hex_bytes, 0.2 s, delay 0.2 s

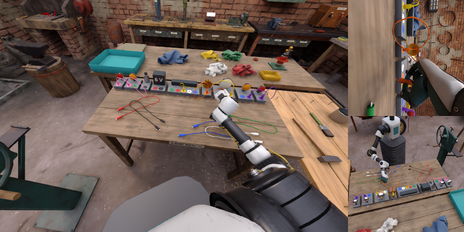R 341 524 564, 63 66 41, -45 -12 88, 2, tips 17 34 107, 19 56 108, 6 45 63, -10 42 56, -22 41 51. Base. Camera 1391, 2 77 63, 100 -3 0

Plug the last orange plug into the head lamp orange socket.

76093E9527C4743788FFF800800800800800800800800800800800800800800800800800800
